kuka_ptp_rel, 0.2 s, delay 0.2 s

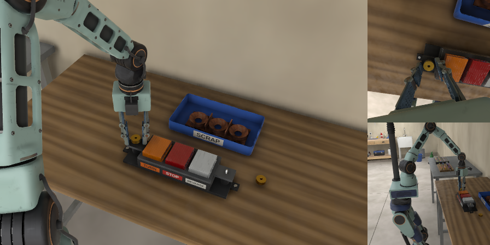R joints -31 34 -30 112 24 41 141, 481 53 931, 0 -1 -100, 44 -90 0, 38. Torso joints 396. Base. Camera -139 -317 1660, 69 25 -68, 38 -93 4

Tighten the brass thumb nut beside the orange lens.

PTP_REL {A1 4.90, A2 -0.94, A3 6.23, A4 0.21, A5 -5.04, A6 -1.24, A7 -21.64}
